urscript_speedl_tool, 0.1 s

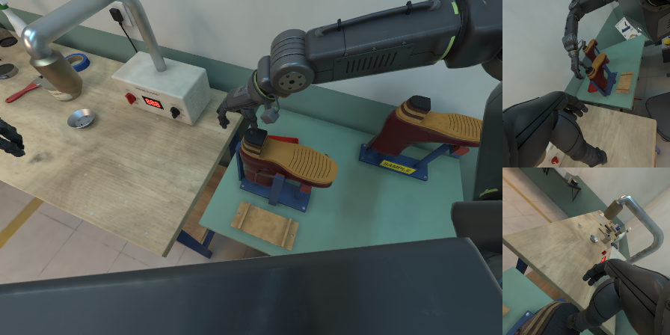R -29 379 323, 2 100 0, -93 2 36, 58, tips 13 4 105, 20 75 106, 5 74 105, -8 34 55, -18 32 50. L -382 251 151, 0 100 0, -84 0 -54, 66, tips 13 0 105, 18 -79 105, 3 -79 105, -10 -79 102, -23 -79 90. Base. Head -5 61. Camera 661, 0 87 49, 100 0 0

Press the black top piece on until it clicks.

speedl(in_tool([0.003, -0.089, -0.007, 0.00, 0.00, 0.00]), a=5) # right
rq_move(86) # right
set_thumb([0.000, 0.000, 0.000]) # right
set_index([0.000, 0.000, 0.000]) # right
set_middle([0.000, 0.000, 0.000]) # right
set_ring([0.000, 0.000, 0.000]) # right
set_little([0.000, 0.000, 0.000]) # right
speedl(in_tool([0.000, 0.000, 0.000, 0.00, 0.00, 0.00]), a=5) # left
rq_move(44) # left
set_thumb([0.000, 0.000, 0.000]) # left
set_index([0.000, 0.000, 0.000]) # left
set_middle([0.000, 0.000, 0.000]) # left
set_ring([0.000, 0.000, 0.000]) # left
set_little([0.000, 0.000, 0.000]) # left
set_base([0.000, 0.000, 0.00])
set_head([0.00, 0.00])
